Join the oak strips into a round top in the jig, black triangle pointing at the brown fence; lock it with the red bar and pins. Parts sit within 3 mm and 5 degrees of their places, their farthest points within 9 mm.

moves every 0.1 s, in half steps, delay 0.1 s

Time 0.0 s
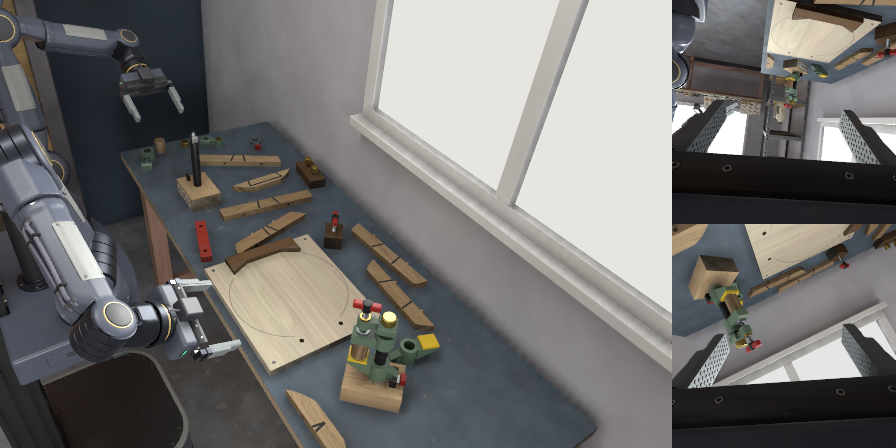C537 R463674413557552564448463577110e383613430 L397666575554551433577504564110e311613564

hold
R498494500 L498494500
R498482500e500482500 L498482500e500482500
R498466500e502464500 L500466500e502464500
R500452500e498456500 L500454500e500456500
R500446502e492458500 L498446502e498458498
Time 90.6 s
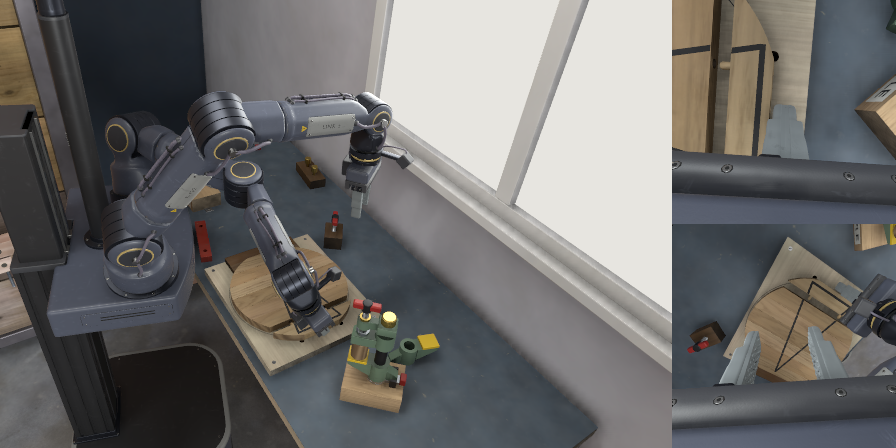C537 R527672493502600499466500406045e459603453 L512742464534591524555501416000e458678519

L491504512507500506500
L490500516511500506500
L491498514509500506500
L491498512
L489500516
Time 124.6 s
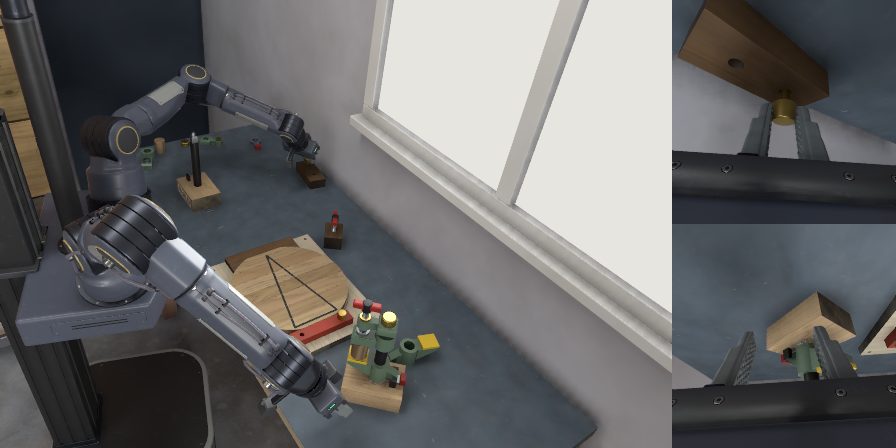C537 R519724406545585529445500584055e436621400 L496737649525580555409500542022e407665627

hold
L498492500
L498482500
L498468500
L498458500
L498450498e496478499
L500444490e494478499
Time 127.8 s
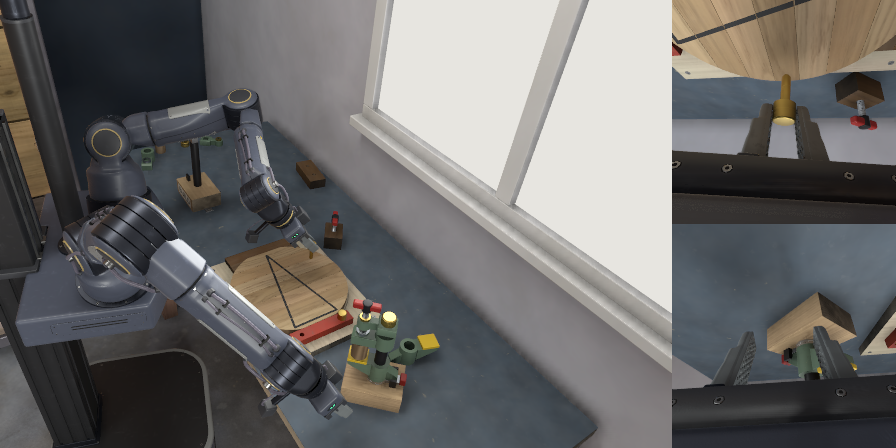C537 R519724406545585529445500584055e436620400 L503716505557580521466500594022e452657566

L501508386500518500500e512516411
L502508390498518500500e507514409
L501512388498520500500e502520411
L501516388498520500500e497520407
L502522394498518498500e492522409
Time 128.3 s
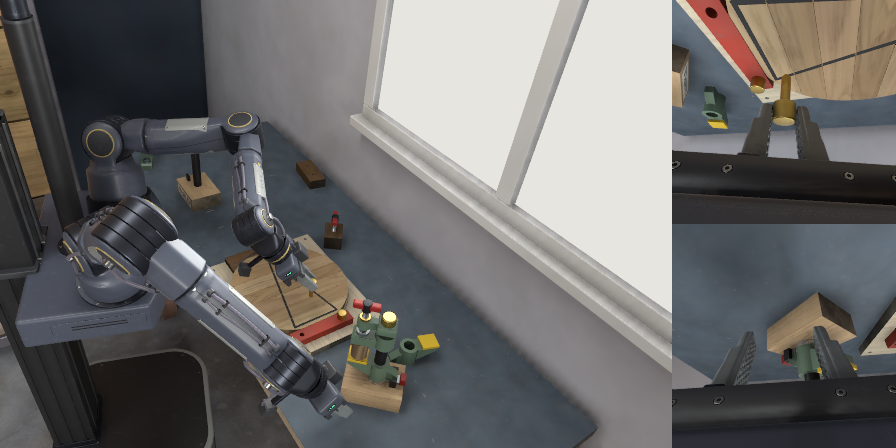C537 R519724406545585529445500584055e436620400 L504720474559580511483500599022e454661541

L501530427498512498500e493528435
L500530461498508500500
L501520486
L498504498
hold
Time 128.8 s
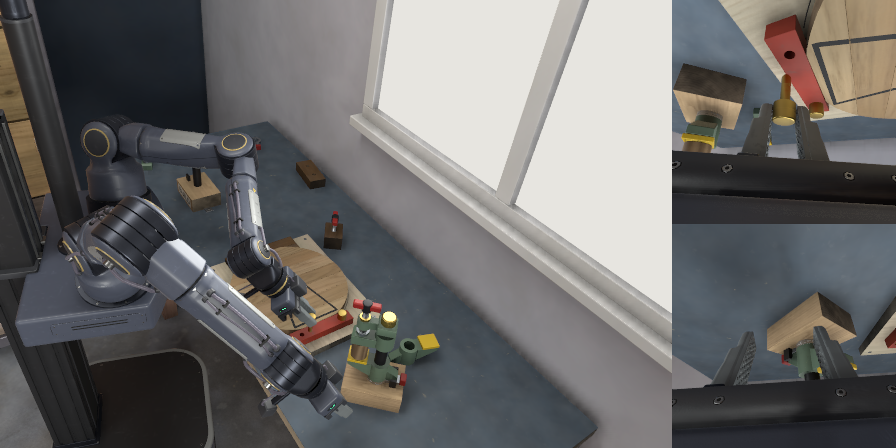C537 R519724406545585529445500584055e436620400 L505727459560580505491500600022e453666532

hold
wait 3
L497496504
hold
hold
hold
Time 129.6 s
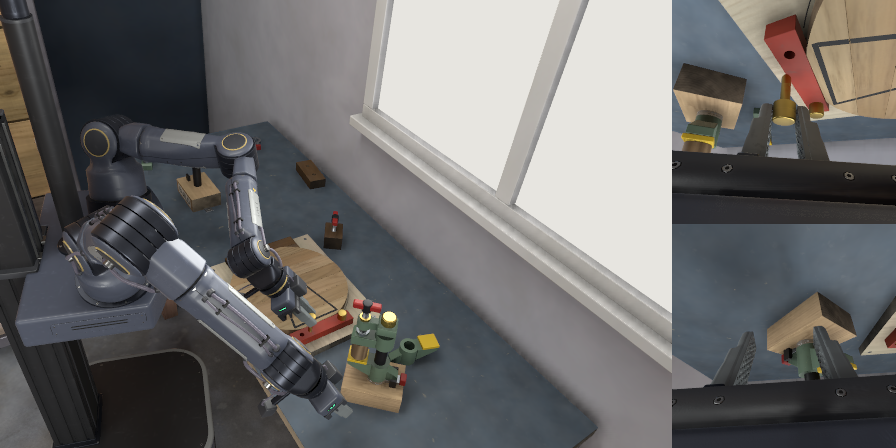C537 R519724406545585529445500584055e436620400 L505726460560580505491500600022e453666532

L485500501
L475502501
L475504501
L482506500
L489510502
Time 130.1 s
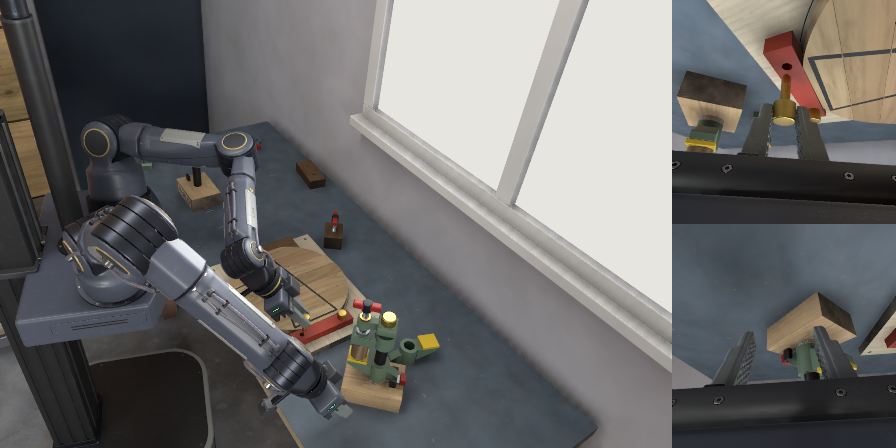C537 R519724406545585529445500584055e436620400 L500728460560580505491500600022e453665533

L496512501
L498514502
L498516500e500516492
L498516500e500516492
L498516500e500514492
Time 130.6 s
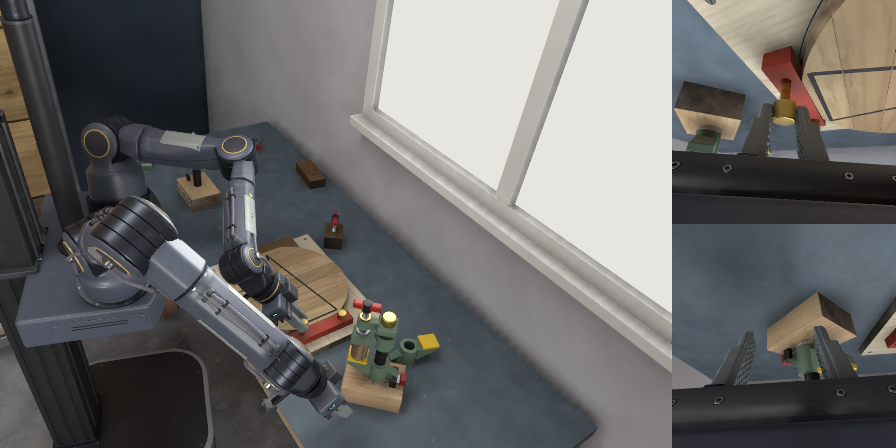C537 R519724406545585529445500584055e436621400 L500732460560580505491500600022e453668532

Re503502496 L498514500e499512494
L498516502500500500510e500510492
L498512502500500498509e499508494
L498510502e501512496
L498508502500500500500
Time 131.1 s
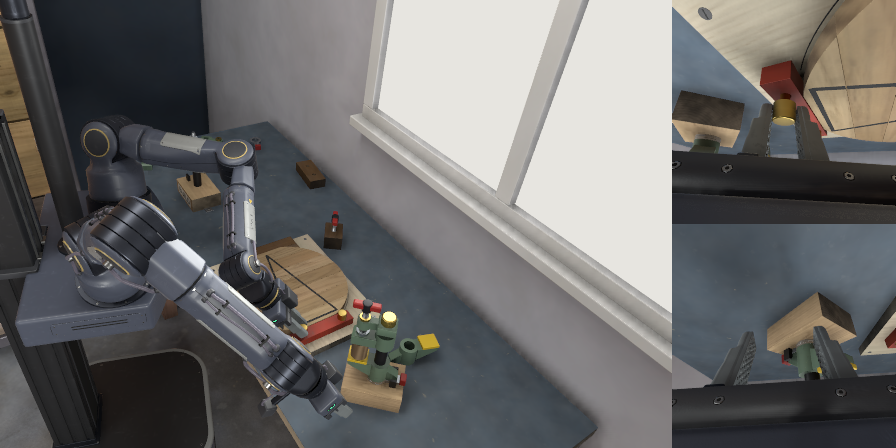C537 R519724406545585529445500584055e436620400 L500737459561579505491500600028e453671531

hold
hold
hold
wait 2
L498476502
L498456502500500500483
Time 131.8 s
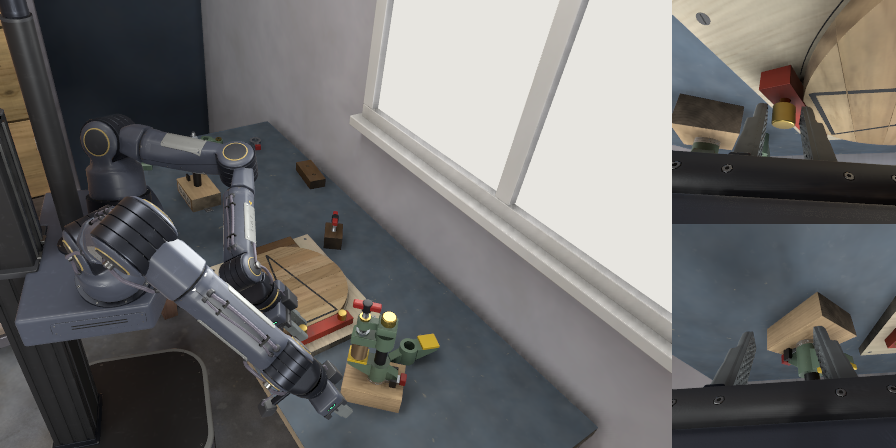C537 R519724406545585529445500584055e436620399 L500735459560579505491500600031e453670532

L502460502
L504474501
L504486501
hold
hold
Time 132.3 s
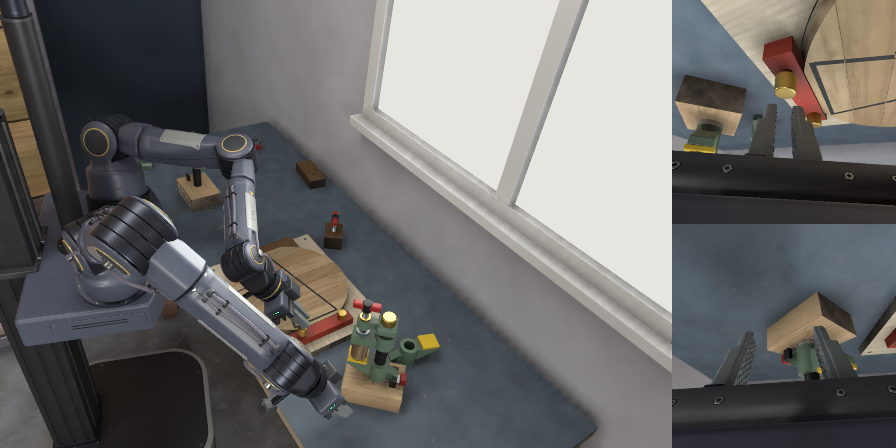C537 R519724406545585529445500584055e436620399 L501729459560580506491500600014e453666532

L498498502500500500486
hold
hold
hold
L498500502
L498508502
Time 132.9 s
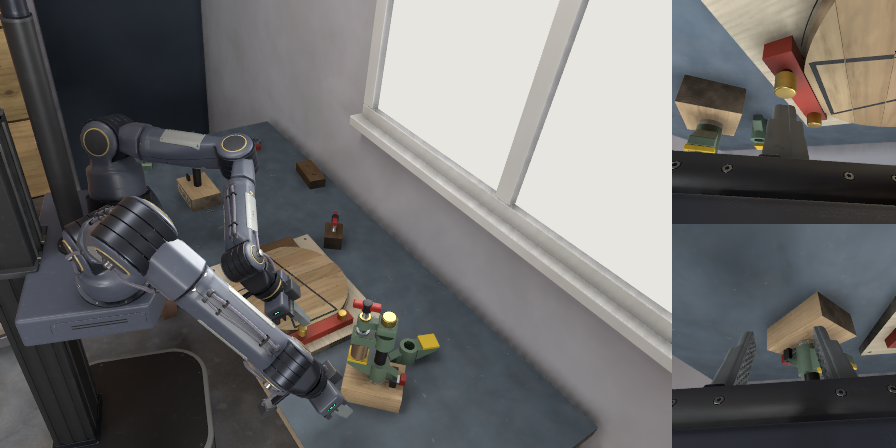C537 R519724406545585529445500584055e436620399 L501729459560580506491500600000e453666532

L498516502
L498520502e500520498
L498520502
L495522503
L491524502
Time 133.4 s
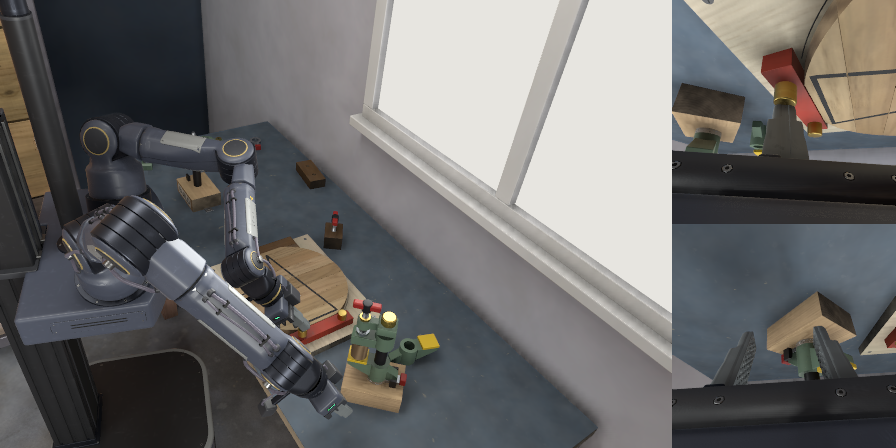C537 R519724406545585529445500584055e437620399 L501734459561579506491500600000e453670531

L491526502
L489532504
hold
hold
hold
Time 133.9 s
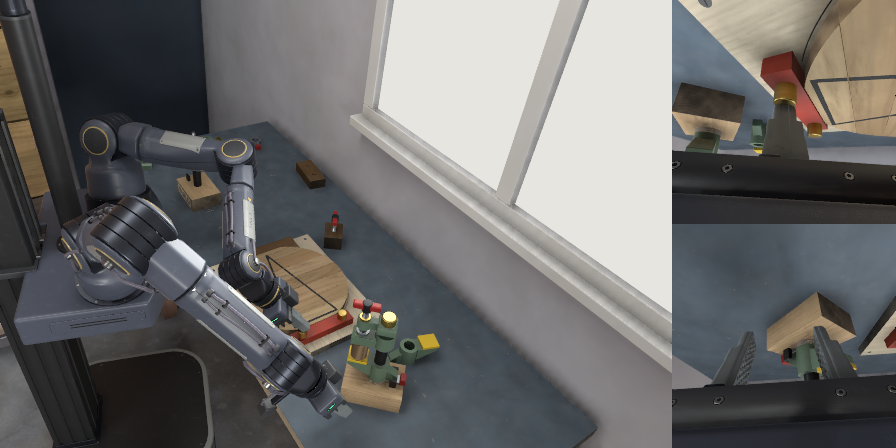C537 R519724406545585529445500584055e437620399 L501734459563578505491501600000e453670531

hold
L493514503
L498494502
L498468502
L497446505e501472506
L490444516e503472517
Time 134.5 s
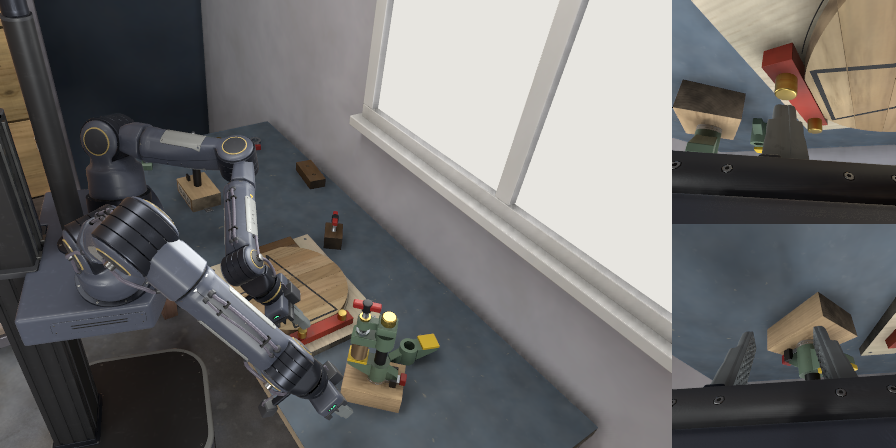C537 R519724406545585529445500584055e437620399 L501728460561579506491500600000e453666532

L487452532500500500540e505476534
L485440552500500500540e506464550
L480428565500500500540e503454564
L477424571500500500540e499454571
L476424575500500500540e495456574
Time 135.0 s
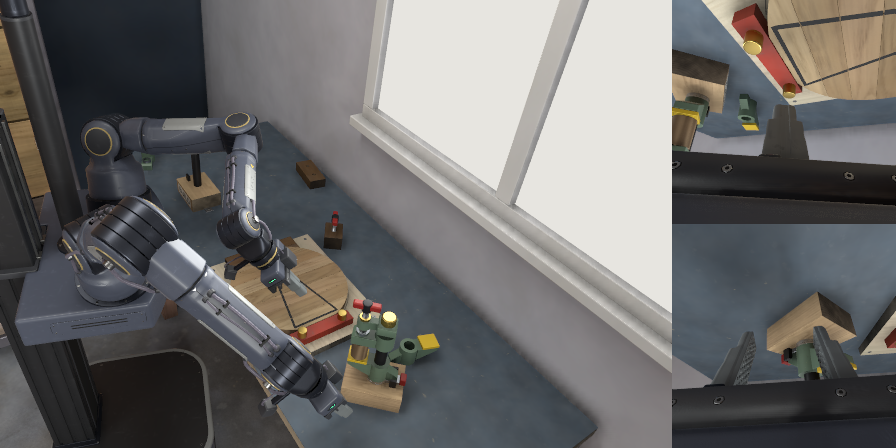C537 R519724406545585529445500584055e437620399 L497711473561579505491500600010e454655548

L476428575500500500540e489456571
L476436575502498500536e485458572
L481462561e488476557
L485490542
L492502519500500502500
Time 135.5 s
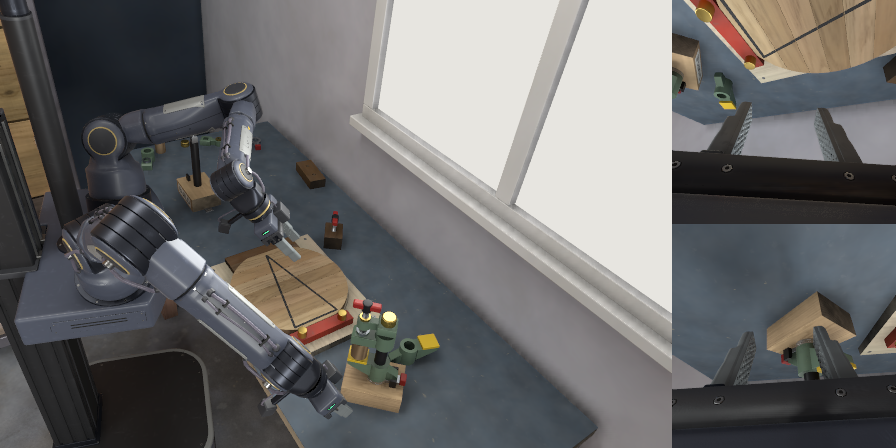C537 R519724406545585529445500584055e437620399 L492699490561579506491500600060e451647564

hold
L498500502500500500500
hold
hold
hold
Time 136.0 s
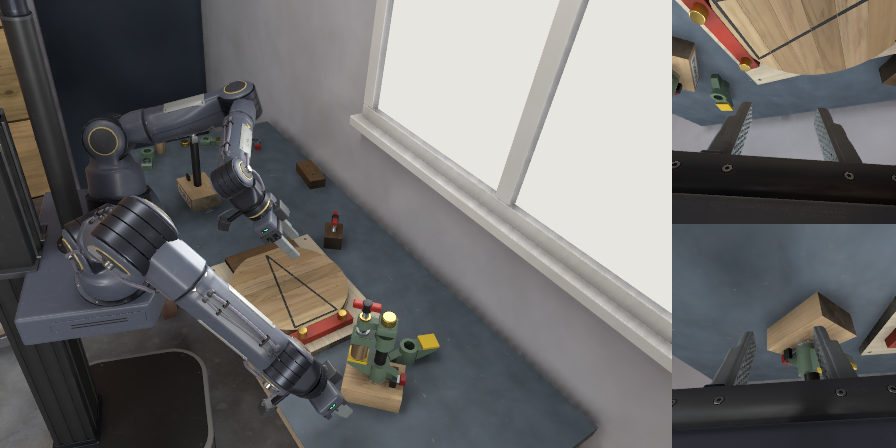C537 R519724406545585529445500584055e437620399 L492699491560580506491500600060e451647565

hold
hold
hold
hold
hold
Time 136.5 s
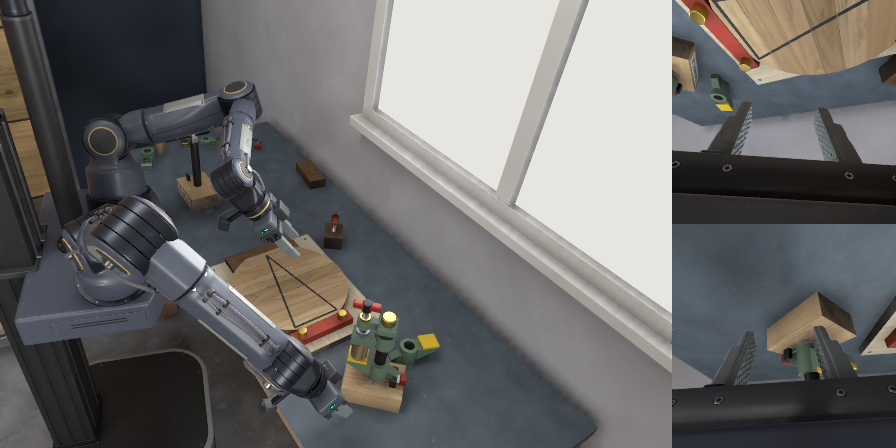C537 R519724406545585529445500584055e437620399 L492699491560580506491500600060e451647565

done
